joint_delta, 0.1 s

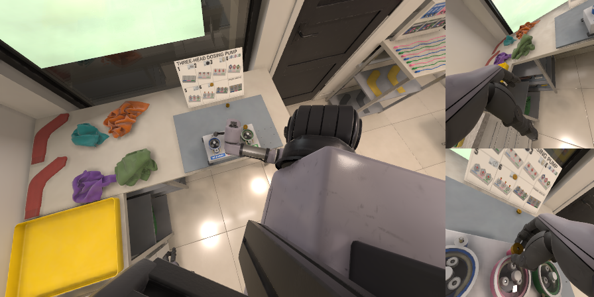R joints -26 11 107 -27 -76 88, 265 -422 913, 1 1 -100, 23 -97 -1, 21, tips 15 29 124, 22 66 125, 5 64 124, -12 43 55, -28 40 51. L joints -39 2 143 13 -69 -19, 250 240 1022, 0 1 -100, -94 34 0, 96, tips 15 12 123, 26 -105 124, 5 -106 125, -16 -106 122, -40 -102 103. Torso joints 647. Base. Camera 177 -49 1732, 10 -30 -95, -94 -33 0

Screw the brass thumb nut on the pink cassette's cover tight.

R488508504503527468501t500501499i500501500m500500500r500500500l500499501 L498498500501500499500
